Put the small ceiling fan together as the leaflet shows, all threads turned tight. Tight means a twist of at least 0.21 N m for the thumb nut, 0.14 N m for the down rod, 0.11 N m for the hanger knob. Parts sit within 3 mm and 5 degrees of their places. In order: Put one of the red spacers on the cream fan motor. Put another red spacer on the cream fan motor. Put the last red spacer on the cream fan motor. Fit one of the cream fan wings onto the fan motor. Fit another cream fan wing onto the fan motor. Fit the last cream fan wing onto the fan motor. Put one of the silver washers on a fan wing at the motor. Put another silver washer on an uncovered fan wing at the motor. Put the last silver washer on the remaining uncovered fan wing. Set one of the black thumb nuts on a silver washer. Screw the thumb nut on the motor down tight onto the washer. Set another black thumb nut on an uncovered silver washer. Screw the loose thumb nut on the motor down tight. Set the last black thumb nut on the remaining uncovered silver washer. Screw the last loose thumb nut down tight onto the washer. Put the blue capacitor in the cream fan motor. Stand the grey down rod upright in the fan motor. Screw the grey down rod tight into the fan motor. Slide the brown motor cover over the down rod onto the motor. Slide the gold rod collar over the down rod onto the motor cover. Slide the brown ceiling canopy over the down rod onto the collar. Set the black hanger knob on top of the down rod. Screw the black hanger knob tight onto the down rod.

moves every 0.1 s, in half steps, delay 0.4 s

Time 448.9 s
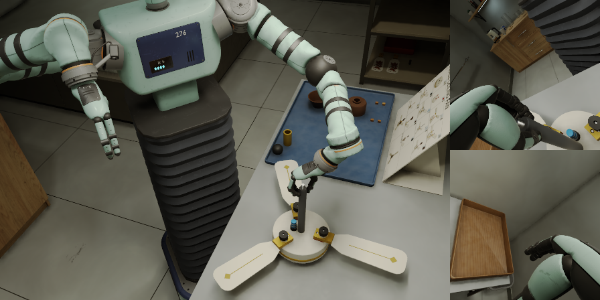C543 R429635407500600500539500408080t513490603i518589604m503590605e351613449 L531727446500600500599500486014t514474604i518447605m503447604e547674509

L498498502t499501500i500498500m500497500
Lt499501500i500497500m500497500
Lt498505500i500495500m500495500
Lt498506500i500495500
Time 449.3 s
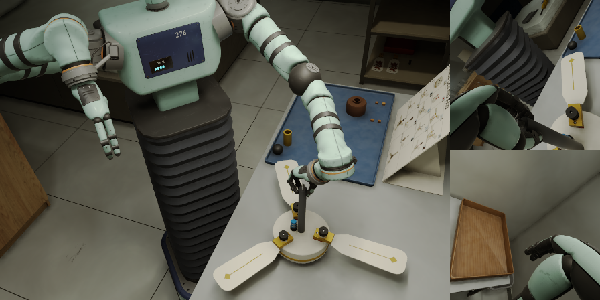C543 R428635407500600500539500408080t513490603i518589604m503590605e351613449 L531727446500600500565500424017t515476604i518446605m503447604e534669496

Lt499504500m500497501
Lm500498501
L499496504498472500500
L499496504498430500500
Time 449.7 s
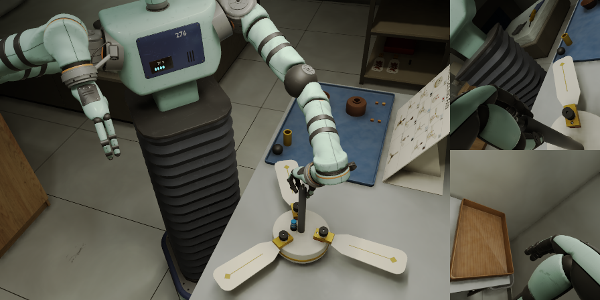C543 R429635407500600500539500408080t513490603i518589604m503590605e351613449 L531727446500600500563500422024t514479604i518442605m503442604e534669495

L501496504500406500500
L503496505500398500500
L501496506498394502500
L501496504498394502500
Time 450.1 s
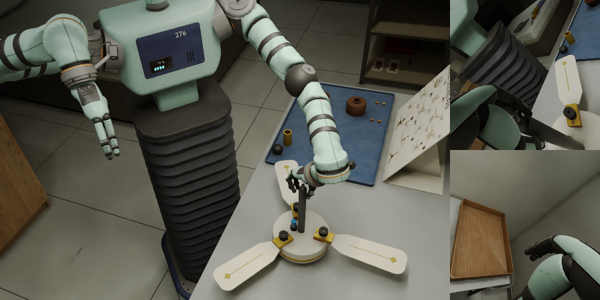C543 R428636407500600500539500408080t513490603i518589604m503590605e351613449 L531727446500600500575500433029t513482604i518439605m503440605e539671500

L500496502498396500500
L498496502498396500500
L498496502498396502500
L498498502498396502500e519510563
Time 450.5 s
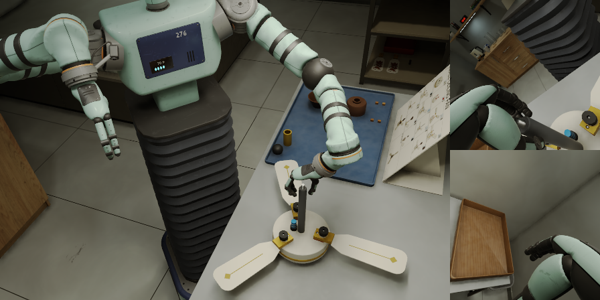C543 R429635407500600500539500408080t513490603i518589604m503590605e351613449 L531727446501600500600499504030t513482604i518439605m503440605e552677518

L498498502498398500500
L498496500498402500500e498518529
L498496500498402500500
L498498500498400500500t500499500m500501500
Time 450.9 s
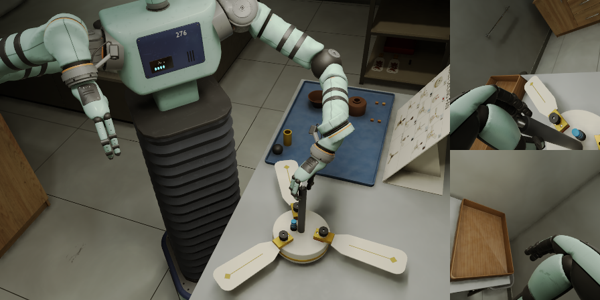C543 R429635407500600500539500408080t513490603i518589604m503590605e351613449 L531727446501600501567498574030t513482604i518439605m503440605e559680535

L498498500498398500500t500495500i500505500m500505500
L498496500500396498500i500510500
L500498502500394498500t499495500i500505500m500505500e425562451
L500498502500396498500t499496500i500505500m500506500
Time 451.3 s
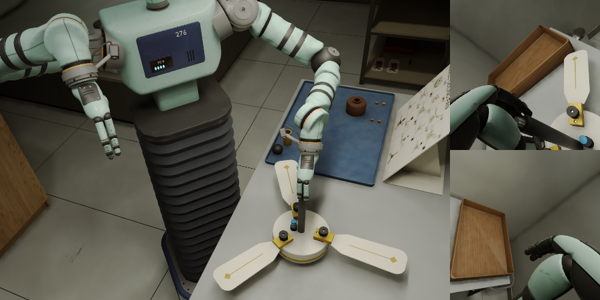C543 R429635407500600500539500408080t513490603i518589604m503590605e351613449 L531727446500600501499499600030t513482604i518439605m503440605e556685538

L498498502502426498500t500496500i499500500
Lt501495499i499505499m501501499
L499498504502522498500t503486496i499510497m501502498
L501500504502570500500t503478491i499516494m501506496
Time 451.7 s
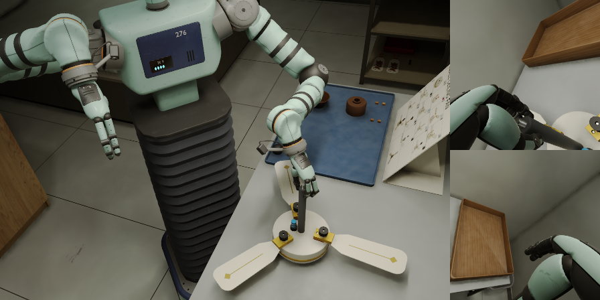C543 R429635407500600500539500408080t513490603i518589604m503590605e351613449 L531727446499600499428500569019t513477605i518445605m503445605e542698529

L501500504500596500500
L501498504500604500500t503478491i499518493m500508497
L501500504500604500500
L500500502500602502500t502479492
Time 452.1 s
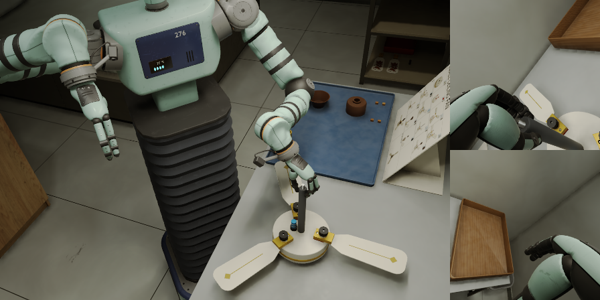C543 R428636407500600500539500408080t513490603i518589604m503590605e351613449 L531727446500600500423500564015t513475604i518446605m504447605e544696530

L500500502502600502500
L500500502500598500500
L501500504500598500500
L500500502500600502500e490492457
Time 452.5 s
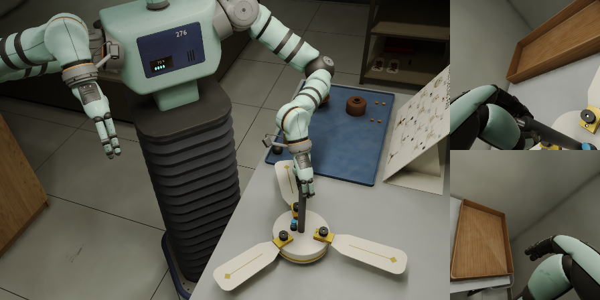C543 R429635407500600500539500408080t513490603i518589604m503590605e351613449 L531727446501600500490500599014t514474604i516446605m503448604e558684538

L500500502500604502500
L500500502500604502500
L500500502502604500500
L498498502502606500500
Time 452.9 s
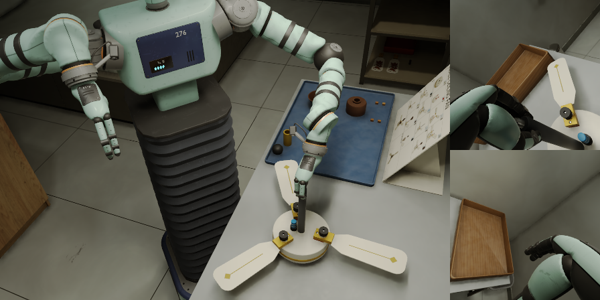C543 R429635407500600500539500408080t513490603i518589604m503590605e351613449 L531727446501600500560499580014t514474604i516446605m503448604e560678533

L498500502500606500500t500479492m501506498
L498500502500604500500
L498498502502604500500t500490497i501508498m500503499
L498498502502604500500t501500500i500499500m499500500
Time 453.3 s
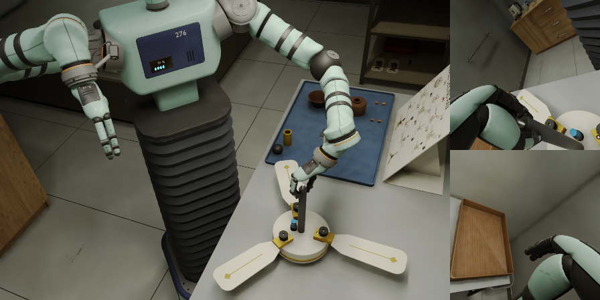C543 R429635407500600500539500408080t513490603i518589604m503590605e351613449 L531727446501600500599499515014t514474604i516447605m503448604e552675516

L498498502500578500500t500501500m500499500
L498498502500536498500t500501500i499498500m500498500
L499498504500510498500t499502500i499498500m500497500
Lt499503500i500497500m500496500
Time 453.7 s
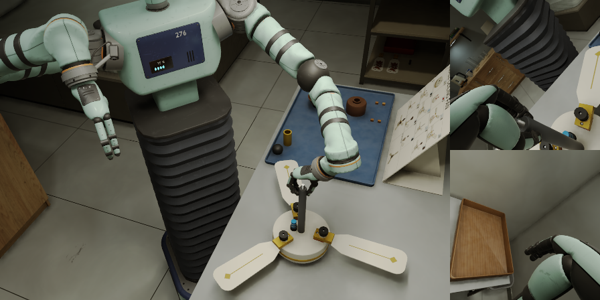C543 R429635407500600500539500408080t513490603i518589604m503590605e351613449 L531727446500600500581500441015t513475604i517446605m503448605e537669498

Lt499506500i501495500m500494500
Lt499505500i501497500
Lt499503500i501498500m501496500
L498496502500480500500
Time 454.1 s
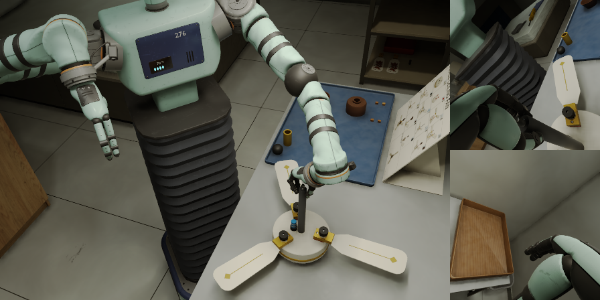C543 R428635407500600500539500408080t513490603i518589604m503590605e351613449 L531727446500600500563500422020t514477604i516443605m503446605e535669496

L499496504500440500500i501500500
L501496506500410500500
L501496506498398502500m500500501
L503496505498396502500
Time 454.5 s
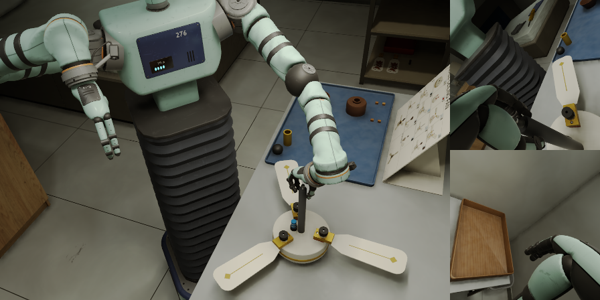C543 R429635407500600500539500408080t513490603i518589604m503590605e351613449 L531727446500600500564500424029t513482604i517440605m503440605e535669496

L503496503498396502500
L498496502498396500500
L498496502498396500500
L498496502498396502500
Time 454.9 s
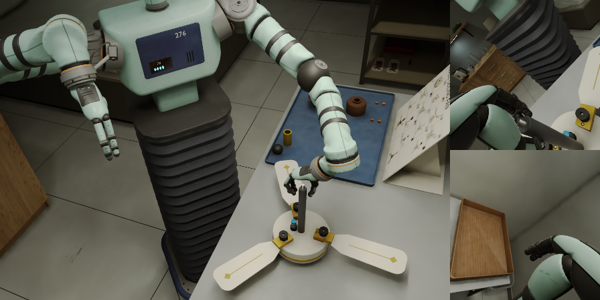C543 R429635407500600500539500408080t513490603i518589604m503590605e351613449 L531727446501600500598499480030t513482604i518440605m504439605e549674512

L498496502498396502500
L498496502498400500500
L498496502498406500500
L496498501498406500500
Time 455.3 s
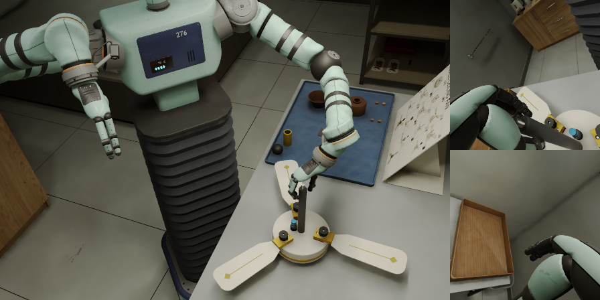C543 R429635407500600500539500408080t513490603i518589604m503590605e351613449 L531727446501600501583499556030t513482604i518440605m504440606e558678531

L496498501498404500500
L498496500498400500500t500496500i500506500m500506500e466550485
L500496500500396500500t500490500
L500498500500396498500t500496501i500506500m500506500
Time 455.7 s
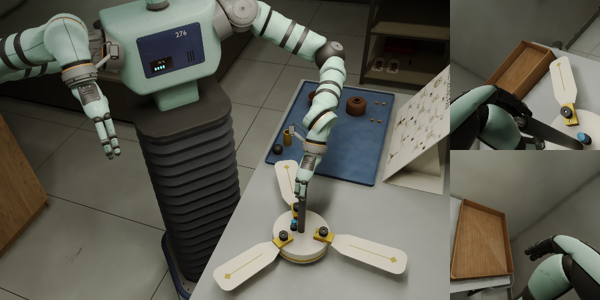C543 R429635407500600500539500408080t513490603i518589604m503590605e351613449 L531727446500600501523499597030t513482604i518440605m504440606e561679538

L500498502500396498500t500496500i500505499m500505499
L500496502502416498500i500503499m500502499
L498498502502460498500t501488496i500508497m500503498
L499498504502512498500t502479493i499512496m500505498
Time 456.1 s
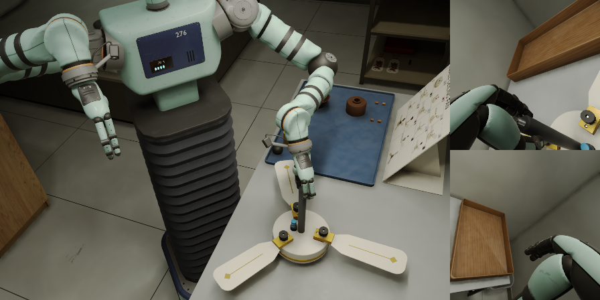C543 R429635407500600500539500408080t513490603i518589604m503590605e351613449 L531727446499600500450499586020t513477604i518444606m504444606e551690532

L501500504502562498500t503476491i499514495m500507497
L501500504500592500500t503478491
L501500504500602502500t503478491i499515495m500508497
L503500503500604500500
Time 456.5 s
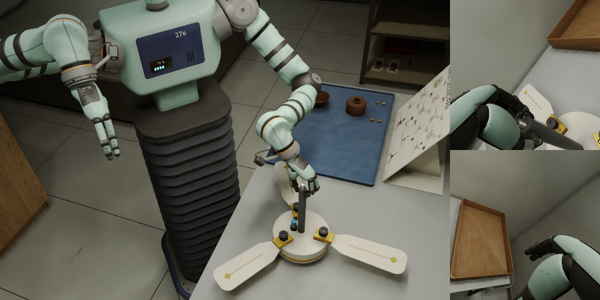C543 R428636407500600500539500408080t513490603i518589604m503590605e351613449 L531727446500600500417500556016t512475604i518447605m504447605e544695527

L500500502500602500500i499516494
L500500502502598502500
L500500502502596502500
L500500502500594502500
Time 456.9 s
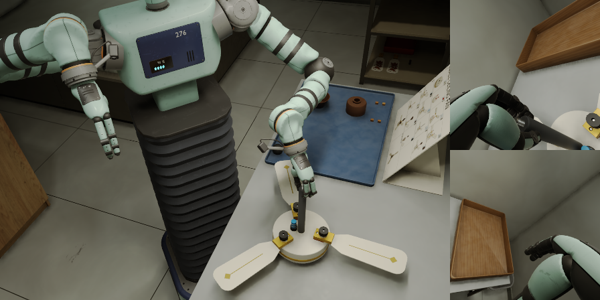C543 R429635407500600500539500408080t513490603i518589604m503590605e351613449 L531727446500600500470500595014t513473604i517446605m503448605e557683537

L500500502500598502500
L500500502500602500500
L500500502500604500500
L498500500500604502500
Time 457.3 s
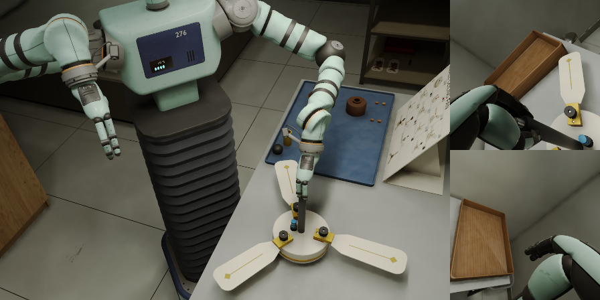C543 R429635407500600500539500408080t513490603i518589604m503590605e351613449 L531727446501600501542499591014t514474604i517446605m503448604e562674535

L498500502500604502500t500479492m501506498
L498500502500604500500
L498500502500604500500
L498500502502604500500t500488496i500509497m501504498
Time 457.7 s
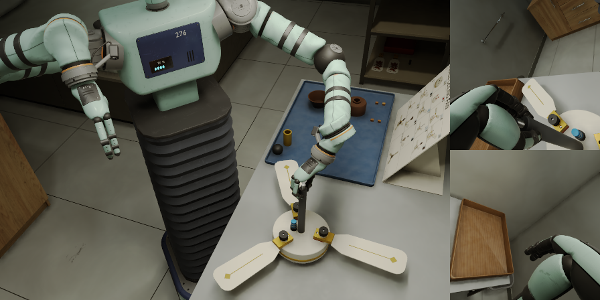C543 R429635407500600500539500408080t513490603i518589604m503590605e351613449 L531727446501600500593499537014t514474604i517446605m503448604e556674521

L497500503502604498500t500499500i500501500m500501500
L497498503500584498500t500501500i500499500m500499500
L498498502500544500500t500501500i500498500m499498500
Lt500501500i500498500m500497500
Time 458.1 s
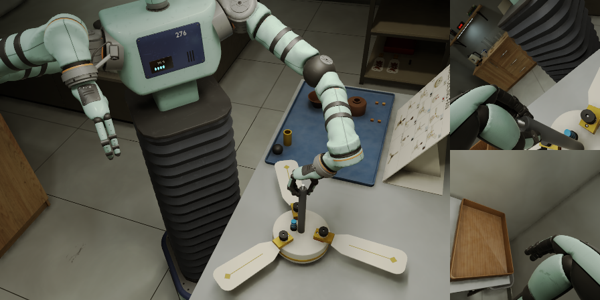C543 R429635407500600500539500408080t513490603i518589604m503590605e351613449 L531727446500600499592500461014t513474604i517446605m503448605e543670503

Lt500502500i500497500m500497500
Lt499505500i500494500m500494500
Lt499505500i500495500m500494500
Li501498500
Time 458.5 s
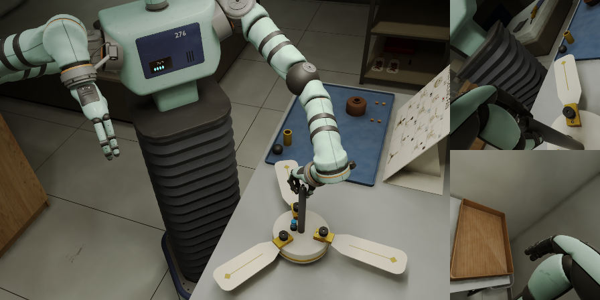C543 R428636407500600500539500408080t513490603i518589604m503590605e351613449 L531727446500600500563500422018t514477604i517444605m502447605e535668496

hold
L499496504500470500500m501499500
L499496504500428500500
L503496505500404500500
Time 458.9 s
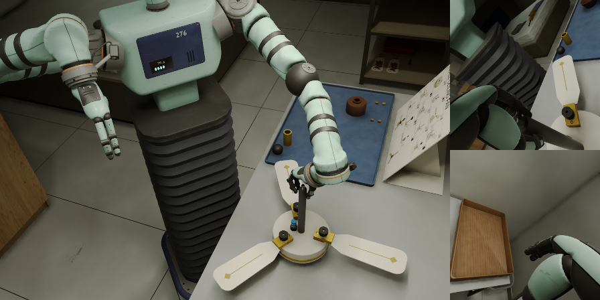C543 R429635407500600500539500408080t513490603i518589604m503590605e351613449 L531728446500600500563500422028t513481604i517439605m503441605e535668496

L503496505498396500500
L503496505498396502500
L501496504498396502500
L498496502498396502500e548510585
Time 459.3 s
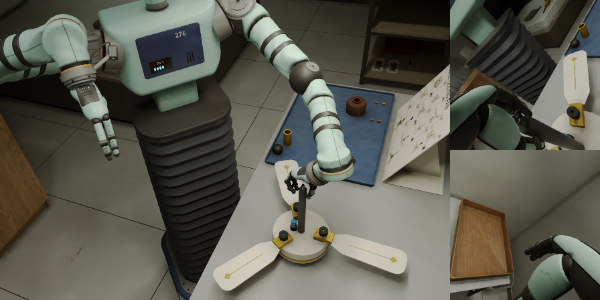C543 R428636407500600500539500408080t513490603i518589604m503590605e351613449 L531727446501600500586499449030t513482604i518440605m503440605e544671504

L498496502498398500500
L500498502498398500500
L498498502498398502500
L498496502498402502500
